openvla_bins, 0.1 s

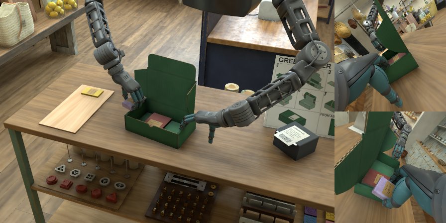R -140 -41 1507, 3 79 62, 79 36 -49, 50, tips 15 13 124, 21 78 125, 4 78 126, -12 78 122. L 116 81 1416, -30 70 65, 83 53 -18, 96, tips 16 12 123, 21 -104 124, 4 -107 125, -13 -107 122. Base. Camera 1776, 1 -82 -57

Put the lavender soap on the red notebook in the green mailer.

143 135 129 129 122 123 93 128 128 128 128 128 128 128 128 128 128 128 128 128 128 128 128 128 128 233 128 128 128 128 128 128 128 128 128 128 128 128 128 128 128
